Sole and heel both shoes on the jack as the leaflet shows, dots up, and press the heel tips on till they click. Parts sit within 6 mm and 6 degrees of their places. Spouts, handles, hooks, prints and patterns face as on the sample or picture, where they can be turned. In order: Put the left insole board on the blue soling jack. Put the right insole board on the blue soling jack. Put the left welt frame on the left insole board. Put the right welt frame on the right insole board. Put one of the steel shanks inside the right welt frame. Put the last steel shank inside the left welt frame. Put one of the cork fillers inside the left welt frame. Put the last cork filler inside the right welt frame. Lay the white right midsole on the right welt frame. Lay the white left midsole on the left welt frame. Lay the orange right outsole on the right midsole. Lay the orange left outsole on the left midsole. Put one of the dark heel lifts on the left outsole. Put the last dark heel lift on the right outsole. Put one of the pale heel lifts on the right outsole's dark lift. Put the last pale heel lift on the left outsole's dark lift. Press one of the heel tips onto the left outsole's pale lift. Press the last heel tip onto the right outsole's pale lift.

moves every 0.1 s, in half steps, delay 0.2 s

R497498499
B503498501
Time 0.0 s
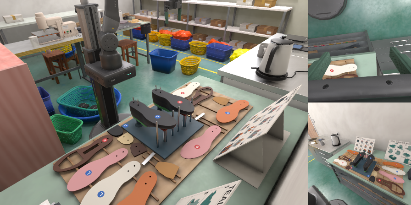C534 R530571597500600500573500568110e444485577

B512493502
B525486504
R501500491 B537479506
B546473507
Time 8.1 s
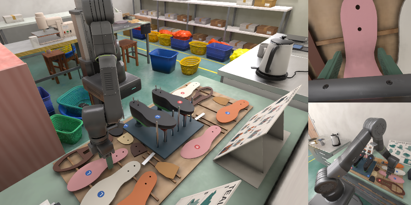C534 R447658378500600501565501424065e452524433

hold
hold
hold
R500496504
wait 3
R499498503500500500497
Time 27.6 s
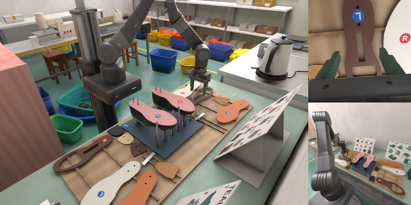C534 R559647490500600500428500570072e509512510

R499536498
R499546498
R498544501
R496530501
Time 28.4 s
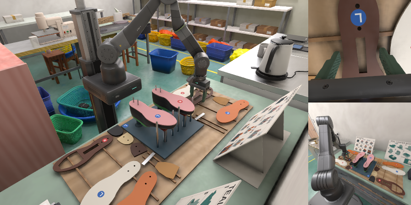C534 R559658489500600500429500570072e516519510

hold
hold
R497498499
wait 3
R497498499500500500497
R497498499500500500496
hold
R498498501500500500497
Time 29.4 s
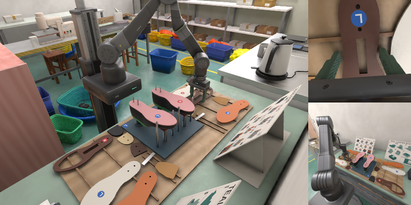C534 R559658489500600500429500570071e516519510

hold
R498498501500500500497
hold
hold
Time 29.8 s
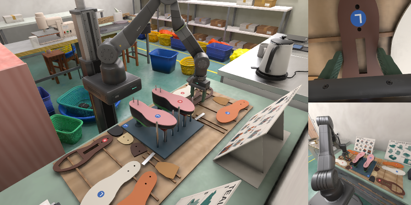C534 R559658489500600500429500570063e516519510

hold
hold
R496482500
R495462498
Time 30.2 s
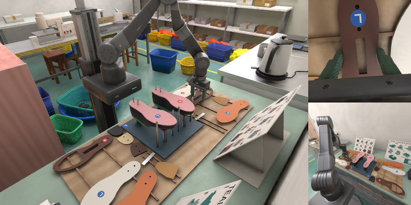C534 R559658489500600500429500570063e516519510

R488430492502506499500
R482406486502512499500
R468392472500518500500
R454390458498526501500
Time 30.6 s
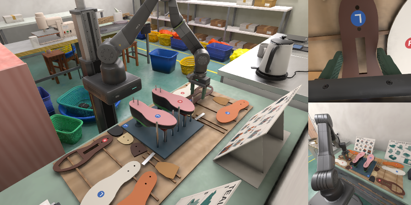C534 R558647488500600500431500572063e507510509

R440398446500536500500
R428410438500542500500
R421424430500548500500
R415434426500552500500
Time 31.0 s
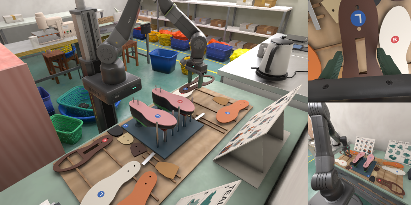C534 R547625479500600500448500585063e488497505

R414446422501554502500
R410456419499554503500
R408466418499556503500
R405472417500556500500
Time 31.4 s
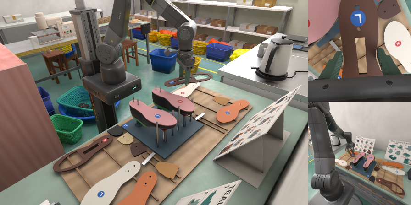C534 R530612463500600501484500599063e472490501

R406480414500558500500
R406488414498558501500
R406498414499558503500
R407504416499558503500
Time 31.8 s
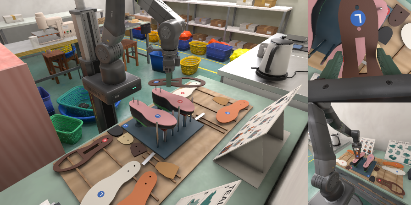C534 R510607445500600501526499597063e462487496

R413516420498554501500
R424524431498546501500
R450530453500530500500
R473528476500516500500
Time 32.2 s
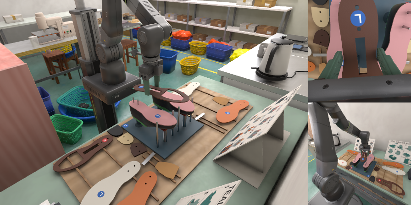C534 R491608428500600500562500579063e459489488

R490518491499506503497
R497506499499502503496
R501500502498500501508
hold
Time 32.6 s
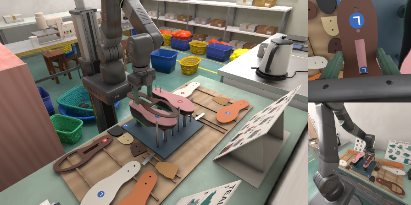C534 R486613423499600501570500571062e460490484

hold
hold
hold
hold
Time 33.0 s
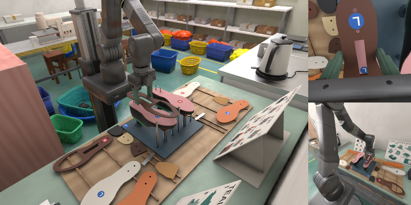C534 R486613423499600500570501571062e460490484

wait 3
R498506507500506500500
R497514510500510500500
R497520508500508500500
R497522503
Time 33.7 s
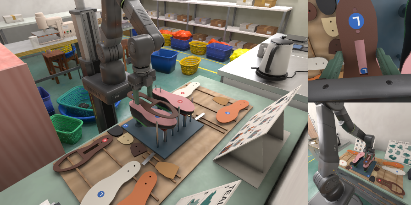C534 R486615424499600500573501568062e460490484

R498524501
R500522500
R499522503
R499522503
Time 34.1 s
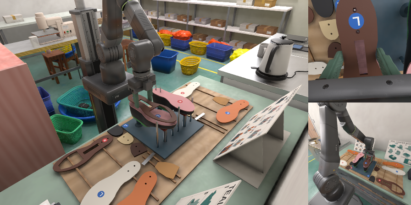C534 R486620424499600500574500567062e462492481

R499522503
R500520500
R500516500
R498508501
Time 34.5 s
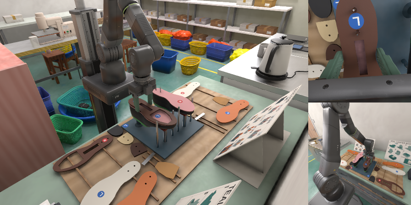C534 R486625424499600500574500567062e465494478

R499502503
hold
hold
R498502501500500500510
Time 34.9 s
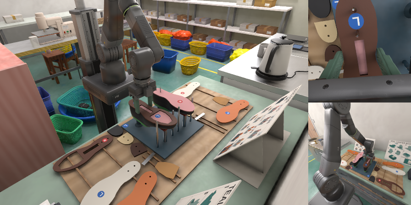C534 R486626424499600500574500567062e465494477

R498502501500500500509
hold
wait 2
R499498503
hold
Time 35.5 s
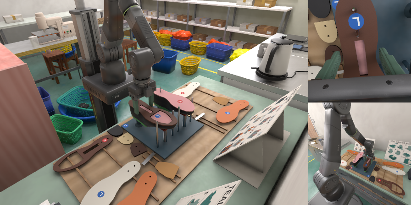C534 R486626424499600500574500567071e465494477

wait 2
R498484501
R496470500500502500500
R485458495500510500500
R474456489500520500500
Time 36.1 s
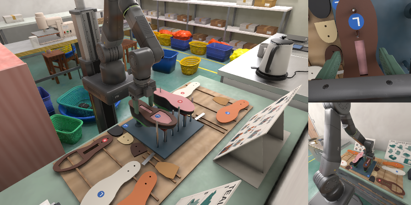C534 R485624424499600500574500567071e464493479

R455466479500536500500
R437486471500550500500
R421510462500560500500
R415528458500564500500
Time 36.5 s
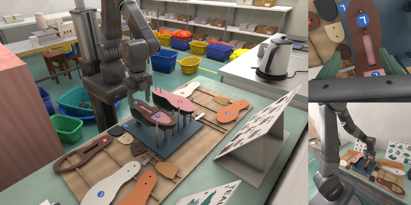C534 R478617420499600501586500551071e457491480

R413540459498566501500
R414548461498566501500
R416554460498566501500
R418556459498564501500
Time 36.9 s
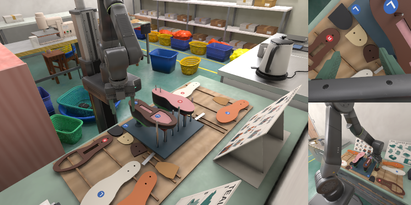C534 R460623411500600501600500506071e453495469

R418560459500564500500
R419560463500562500500
R424558465498556501500
R435550472498550501500
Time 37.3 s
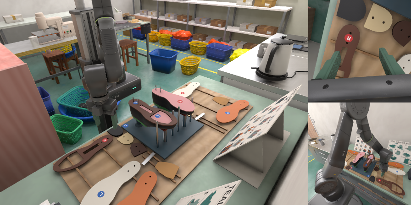C534 R442636402501600501591500459071e446503454

R453536480499536503500
R472522488499522503500
R488510496498510501500
hold
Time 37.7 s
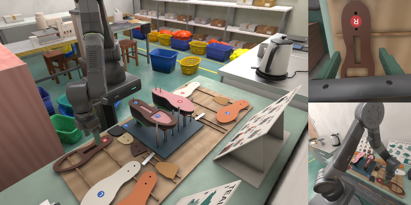C534 R430646396500600500573500432071e441510445

R501498502500500500500
hold
hold
hold
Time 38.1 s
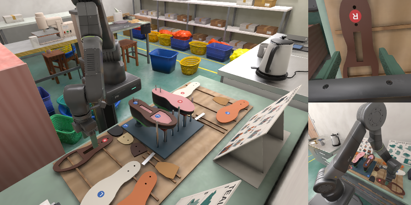C534 R429647396500600500571500430071e441510444

hold
R500498504
hold
R501498504
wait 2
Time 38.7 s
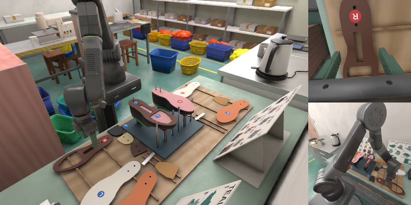C534 R429647396500600500571500430071e441510444

hold
R499518503
R499538503
R499548503
R501544502
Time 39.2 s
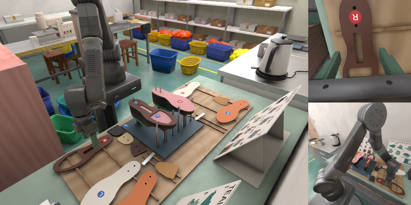C534 R429651396500600500571500430071e441512442

R501530502
R501514502
hold
hold
